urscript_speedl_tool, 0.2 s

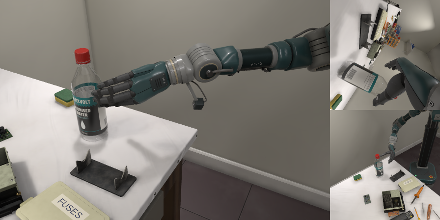R -121 381 650, -87 26 41, -42 2 -91, 96, tips 15 -13 123, 21 101 126, 4 106 126, -13 107 122, -28 105 102. Camera 538, 0 56 83, 100 0 0

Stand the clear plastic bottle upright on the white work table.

halt
